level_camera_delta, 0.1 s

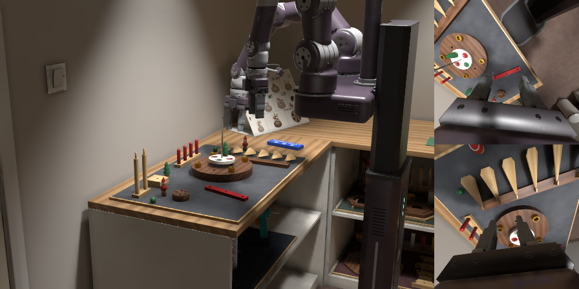R 72 577 2223, -11 98 -16, 83 0 -56, 42. L 132 437 1885, 0 100 1, 28 0 -96, 57. Base. Camera 728, 0 28 96, 100 0 0

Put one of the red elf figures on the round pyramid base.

R521508558515523488500 L500500500 B500500500
